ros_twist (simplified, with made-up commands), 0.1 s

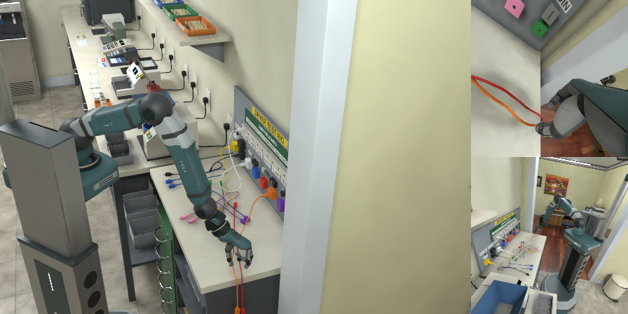R 164 -566 865, -11 -4 -99, 31 -95 0, 21, tips 15 21 124, 15 72 125, 7 43 74. Base. Camera -946 -1194 2007, 75 44 -50, 50 -86 0

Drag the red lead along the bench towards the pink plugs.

twist: {linear: {x: -0.005, y: 0.003, z: -0.028}, angular: {x: -0.10, y: 0.23, z: 0.30}}
gripper: {position: 0.023}
thumb: {thumb_x: 0.000, thumb_y: 0.000, thumb_z: 0.000}
index: {index_x: 0.000, index_y: 0.000, index_z: 0.000}
middle: {middle_x: 0.000, middle_y: 0.000, middle_z: 0.000}
cmd_vel: {linear: {x: 0.000, y: 0.000}, angular: {z: 0.00}}
